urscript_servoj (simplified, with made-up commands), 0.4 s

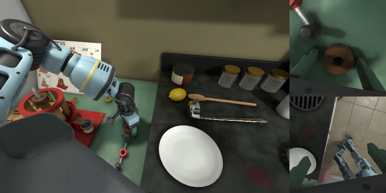R joints 139 58 -75 117 -57 115 -72, 349 -276 1226, 0 0 -100, -64 -76 -1, 110. L joints -54 130 41 110 -94 52 35, 432 309 821, 0 0 -100, 38 92 0, 74. Torso joints 450. Base. Head 33 43. Camera 158 45 1369, 61 40 -68, 54 -84 0
right: servoj([2.4261, 1.0103, -1.3130, 2.0336, -0.9993, 2.0121, -1.2503])
right: rq_move(0)
left: servoj([-0.9432, 2.2745, 0.7149, 1.9150, -1.6350, 0.8995, 0.6066])
left: rq_move(84)
set_torso([0.450])
set_base([0.000, 0.000, 0.0000])
set_head([0.5748, 0.7518])

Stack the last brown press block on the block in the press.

left: servoj([-0.9526, 2.2795, 0.7124, 1.9084, -1.6392, 0.8908, 0.6001])
left: rq_move(177)
set_base([0.000, 0.000, -0.0001])
